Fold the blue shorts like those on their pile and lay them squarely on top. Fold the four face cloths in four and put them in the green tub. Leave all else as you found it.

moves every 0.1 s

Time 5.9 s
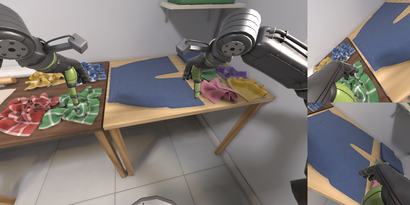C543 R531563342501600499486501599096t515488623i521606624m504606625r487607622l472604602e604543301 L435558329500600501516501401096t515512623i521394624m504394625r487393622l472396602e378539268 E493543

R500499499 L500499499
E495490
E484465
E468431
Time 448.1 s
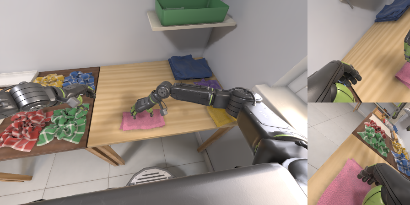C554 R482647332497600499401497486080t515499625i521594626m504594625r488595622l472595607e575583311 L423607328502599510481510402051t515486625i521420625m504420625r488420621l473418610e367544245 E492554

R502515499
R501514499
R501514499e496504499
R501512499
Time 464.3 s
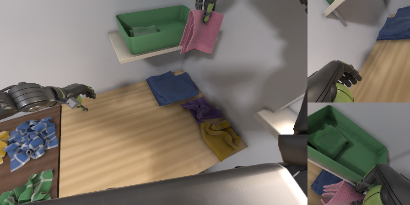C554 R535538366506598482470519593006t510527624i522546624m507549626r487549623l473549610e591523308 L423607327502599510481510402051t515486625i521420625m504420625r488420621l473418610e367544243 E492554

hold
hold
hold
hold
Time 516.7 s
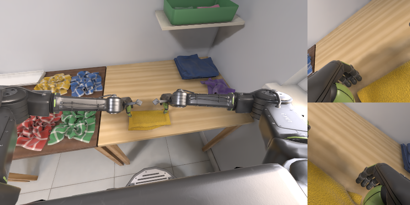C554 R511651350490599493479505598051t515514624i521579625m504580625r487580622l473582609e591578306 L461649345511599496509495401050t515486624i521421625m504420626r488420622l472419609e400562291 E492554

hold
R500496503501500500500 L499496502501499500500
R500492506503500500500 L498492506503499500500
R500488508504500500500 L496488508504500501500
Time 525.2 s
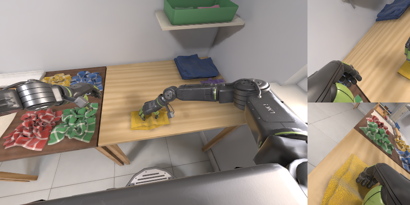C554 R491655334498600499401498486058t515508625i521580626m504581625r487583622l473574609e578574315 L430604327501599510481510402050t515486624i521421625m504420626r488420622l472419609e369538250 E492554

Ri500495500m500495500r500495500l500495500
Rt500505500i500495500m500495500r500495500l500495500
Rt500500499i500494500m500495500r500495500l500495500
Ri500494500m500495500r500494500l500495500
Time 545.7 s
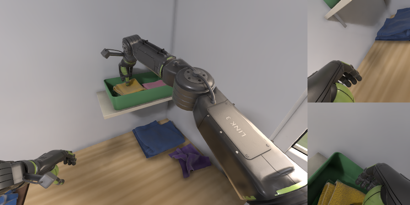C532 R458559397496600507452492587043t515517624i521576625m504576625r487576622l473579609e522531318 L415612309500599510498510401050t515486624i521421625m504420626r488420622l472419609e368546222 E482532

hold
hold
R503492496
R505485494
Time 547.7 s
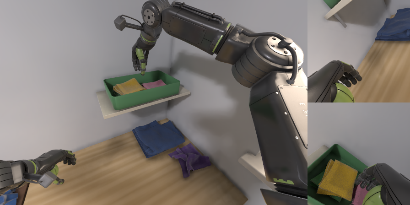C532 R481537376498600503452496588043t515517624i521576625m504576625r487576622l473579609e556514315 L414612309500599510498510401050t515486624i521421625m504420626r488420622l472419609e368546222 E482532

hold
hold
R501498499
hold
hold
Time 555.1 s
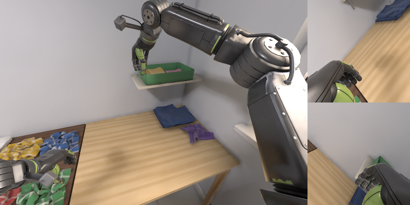C531 R481537377499600503452497588043t515518624i521576625m504576625r487576622l473579609e556514316 L415612309500599511498511401050t515486624i521421625m504420626r488420622l472419609e368546223 E482532

hold
hold
hold
hold
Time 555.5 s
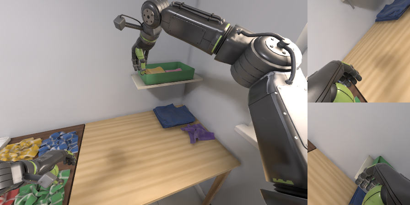C532 R480537376498600503452497588043t515518624i521576625m504576625r487576622l473579609e556514315 L415612308500599510498510401050t515486624i521421625m504420626r488420622l472419609e368546221 E482532

hold
hold
hold
L501499500 E504509
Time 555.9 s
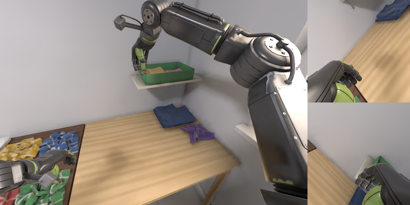C532 R481537376499600503452497588043t515518624i521576625m504576625r487576622l473579609e556514315 L415612309500599510498510401050t515486624i521421625m504420626r488420622l472419609e368546222 E482532

R502498498 E514531
E527559
E535578
E534576
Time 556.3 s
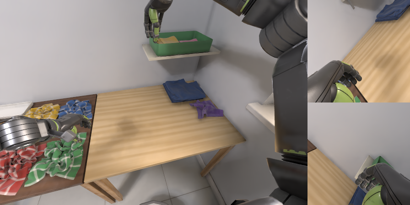C546 R497531380499600503462497592043t515518624i521576625m504576625r487576622l473579609e565508311 L424606320501599510487510401050t515486624i521421625m504420626r488420622l472419609e368541239 E488546

E524553
hold
hold
hold
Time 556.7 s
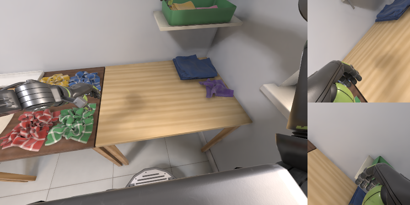C554 R507529382499600503468497595043t515518624i521576625m504576625r487576622l473579609e570505309 L430604327502599510481510402050t515486624i521421625m504420626r488420622l472419609e369538249 E492554

hold
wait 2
R507506498500501500500t500495500i500505500m500505500r500505500l500505500
R513515497500502499500t500483500i500517500m500517500r500515500l500513499
R520524496499504499500t500482500i500518500m500518500r500516500l500514499
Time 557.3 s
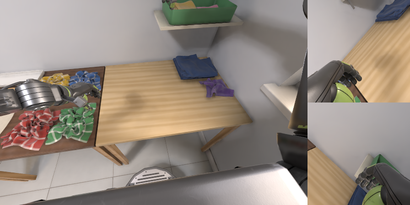C554 R509532382500600503469497595054t515512624i521582626m504582625r487582622l472584609e573507309 L430604327502599510481510402050t515486624i521421625m504420626r488420622l472419609e369538250 E492554

R525530495499504498500r500513500
R528533495499504498500
R528533495499505498500m500501500l500503499e522511496
R527533495498505498500l500502499e520510495
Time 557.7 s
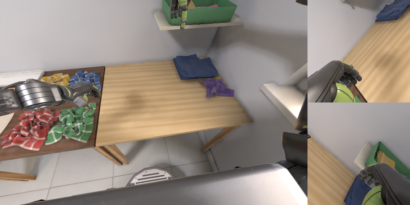C554 R520546380503600502476499597080t515499624i521594625m504594625r487594622l472594607e584512307 L430603327502599510481510402050t515486624i521421625m504420626r488420622l472419609e368538249 E492554

R526533494498505498500e519512496
R525534495499505498500e518513496
R526534495499505498500e518513495
R526533495499505498500e516512495
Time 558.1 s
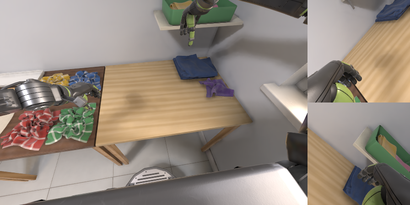C554 R532561379506600499483502599081t515499624i521594625m504594625r487595622l472595607e593517305 L430603327502599510481510402050t515486624i521421625m504420626r488420622l472419609e369538250 E492554

R526533495498504498500
R526534494498504498500
R525533494499505498500
R525534495499505498500
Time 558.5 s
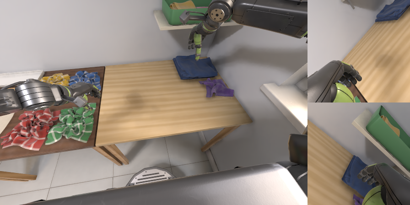C554 R543576377509600497490504599081t515499624i521594625m504594625r487595622l472596607e600523303 L430603327502599510481510402050t515486624i521421625m504420626r488420622l472419609e368538250 E492554

R525534495499505497500
R525534495498506497500e508511497
R525533495497507497500e506510498
R525533495497507497500e505511499
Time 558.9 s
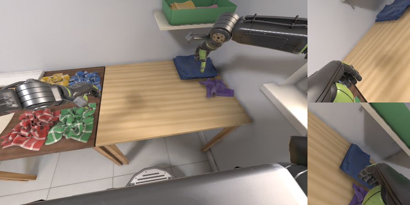C554 R554591375512599493499507600081t515499624i521594625m504594625r487595622l472596607e604529301 L430603327501599510481510402050t515486624i521421625m504420626r488420622l472419609e368538250 E492554

R524535494497507497500e505512499
R524534495498507497500e504511499
R525535495498507497500
R524534495497507497500
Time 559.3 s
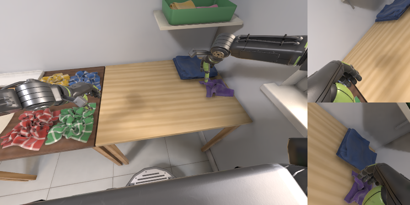C554 R565607373516598488510511599081t515499624i521594625m504594625r487595622l472596607e606534301 L430603327501599510481510402050t515486624i521421625m504420626r488420622l472419609e368538250 E492554

R524534494497507497500
R524534494498507497500
R525534495498507497500e502520501
R524534495497507498500
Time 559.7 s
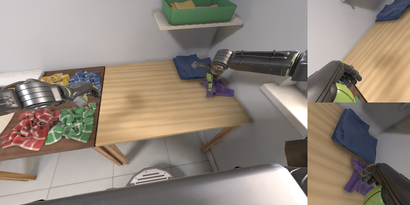C554 R576623371519597482521514597081t515499624i521594625m504594625r487595622l472596607e607541301 L430603327501599510481510402050t515486624i521421625m504420626r488420622l472419609e368538250 E492554

R523534495497506498500
R518527496499505497500
R513518496499504498500
R506508497
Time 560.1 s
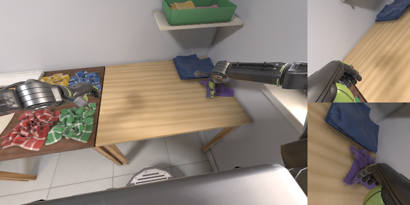C554 R584635370520595477530517594081t515499624i521594625m504594625r487595622l472596607e606547302 L430604327501599510481510402050t515486624i521421625m504420626r488420622l472419609e368538250 E492554

R502502498
hold
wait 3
R499498500
R498498500
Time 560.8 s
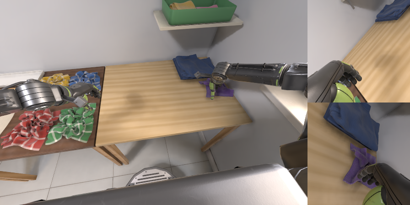C554 R584636370520595477530517594081t515499624i521594625m504594625r487595622l472596607e607548302 L430604327501599510481510402050t515486624i521421625m504420626r488420622l472419609e368538250 E492554

hold
hold
hold
R501503499
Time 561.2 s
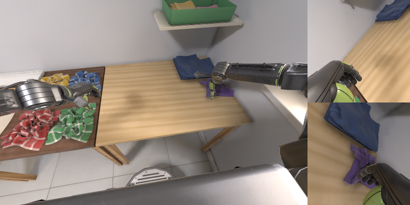C554 R584636370520595477530517594081t515499624i521594625m504594625r487595622l472596607e606548302 L430604327501599510481510402050t515486624i521421625m504420626r488420622l472419609e368538250 E492554

R502507499
R503511500
R503514500
R504516500
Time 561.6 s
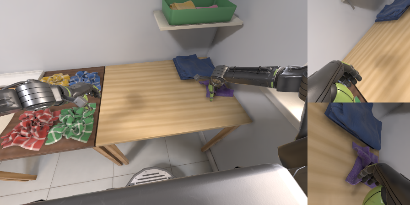C554 R585642370520595476530517594081t515499624i521594625m504594625r487595622l472596607e605550303 L430604327501599510481510402050t515486624i521421625m504420626r488420622l472419609e368538250 E492554

R504516500
R504515500e495506504
R504515499e494505505
R504515499
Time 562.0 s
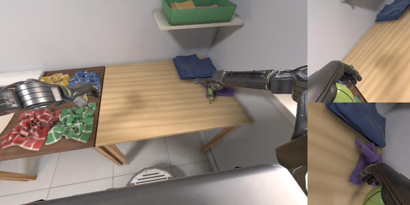C554 R587649371520595476530517594081t515499624i521594625m504594625r487595622l472596607e603553304 L430603327501599510481510402050t515486624i521421625m504420626r488420622l472419609e368538250 E492554

R503515500
R503513500
R502508499
R502503499
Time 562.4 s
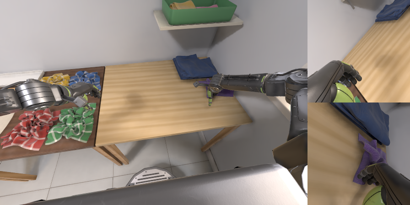C554 R588654371520595477530517594080t515499624i521594625m504594625r487595622l472596607e602556305 L430603327501599510481510402050t515486624i521421625m504420626r488420622l472419609e368538250 E492554

hold
R501501498
hold
R500501498 Lt500505500i500494500m500494500r500494500l501494500
R497500494 L500499499t500515500i500485500m500485500r500485500l500486498
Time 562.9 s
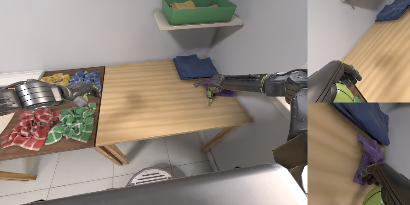C554 R588654371520595477530516594081t515499624i521594625m504594625r487595622l472596607e602556305 L430604327501599510481510402055t515488624i521418626m504418626r488417622l472415609e368538250 E492554

R492500488 L499498498
R487500483500500501500 L498498497
R482500479500499502500 L497498497
R480500478500498503500i501498501 L496498497
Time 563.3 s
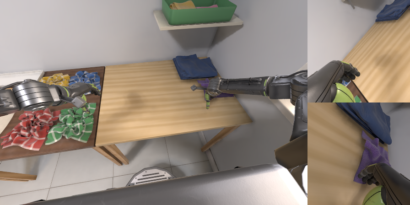C554 R582654364518596478529516595081t515499624i521596625m504594625r487595622l472596607e604556303 L429603327501599510481510402080t515501624i521406626m504406626r488406622l472405607e368538248 E492554

R480500478 L496497497
R480500479499499502500i501497501e501499499 L496497497
R479501479499499502500e500499500 L496498497
R479501480500499502500i501497500e499500501 L497498497
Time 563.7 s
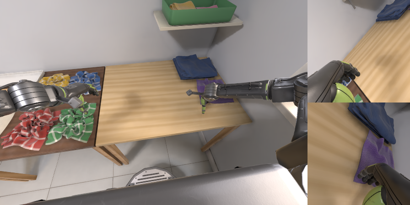C554 R574654356516597479527516595081t515499624i521595626m504594625r487595622l472596607e606555302 L427603326501599510481510402080t515501624i521406626m504406625r488406622l472405607e367538246 E492554

R478501481500499502500 L497498496
R478500481499499502500i501497500 L496496496
R477500482499498503500 L496497496
R477500484 L496497496
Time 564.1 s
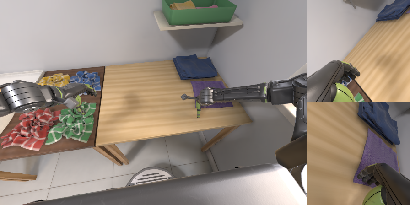C554 R564654349514597480524516596080t515499624i521594625m504594625r487595622l472596607e605556302 L425602324501599510481510402080t515501624i521406626m504406625r488406622l472405607e367539244 E492554

R476501485499499502500 L496497496500500499500
R476501485499499502500 L495497497
R476500485i501499500e491502508 L495497496
R475500484500499502500e489502509 L495496496
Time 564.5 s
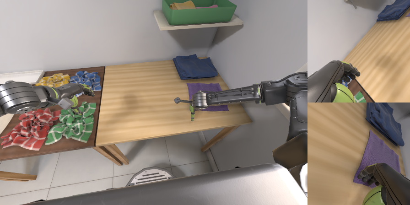C554 R554654343512597481523516596080t515499624i521593625m504594625r487595622l472596607e602558305 L423600323502599510481510402080t515501624i521406626m504406625r488406622l472405607e366539240 E492554

R475500485 L495496496
R475501486499500502500 L495496496
R474501486499500502500i501500501 L495496495
R474500487500499502500 L495496495
